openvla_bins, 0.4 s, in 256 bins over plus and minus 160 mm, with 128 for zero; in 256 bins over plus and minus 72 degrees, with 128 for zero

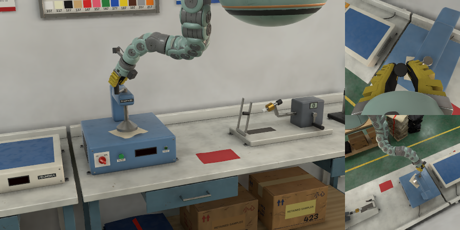R -237 -140 1650, -49 65 59, 57 -27 78, 18. Camera 1520, -3 -96 -29

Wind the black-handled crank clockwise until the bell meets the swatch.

98 119 156 128 128 128 11
